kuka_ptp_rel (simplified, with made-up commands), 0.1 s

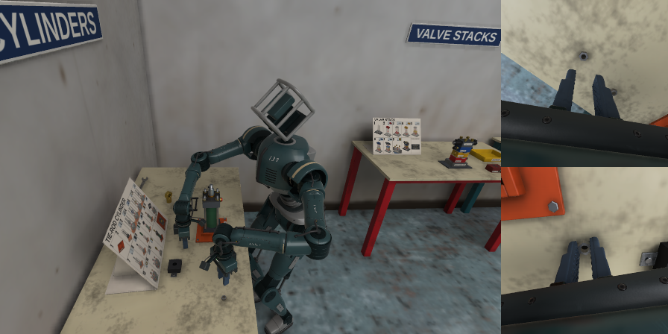R joints 77 7 -97 65 -98 77 -106, 517 -9 12, 0 0 -100, 25 97 0, 16. L joints 81 60 -85 98 85 -88 -134, 467 318 113, -1 0 -100, 14 -99 0, 25. Torso joints 388. Base. Camera 746 963 967, -43 -76 -48, -88 47 5

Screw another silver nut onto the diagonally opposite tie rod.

R: PTP_REL {A1 0.67, A2 0.39, A3 0.38, A4 0.78, A5 0.48, A6 0.61, A7 -0.34}
R: GRIP(13.7)
L: PTP_REL {A1 -0.01, A2 0.02, A3 0.00, A4 0.05, A5 -0.01, A6 0.01, A7 0.03}
